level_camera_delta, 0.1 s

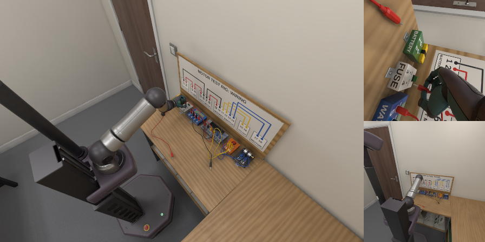R -26 956 877, 86 51 7, -8 1 100, 1, tips 18 35 106, 19 58 108, 7 45 63, -10 43 56, -22 42 51. Base. Camera 1862, -6 80 60, 100 7 0

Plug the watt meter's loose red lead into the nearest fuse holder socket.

R501500501500498499499t500503499i501494496m500500500r500500500l500500500
